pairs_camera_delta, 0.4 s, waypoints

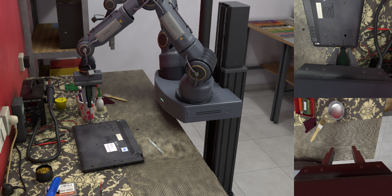R -190 -281 1888, -1 91 40, -24 -39 89, 50. L -239 8 1448, -1 91 41, -97 9 -22, 26. Base. Camera 747, 1 -91 -41

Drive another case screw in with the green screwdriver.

R: position x=+0 y=+0 z=+0 | L: position x=+13 y=+7 z=-17 grip=-26 | base forward=+0 left=+0 turn_left=+0.0
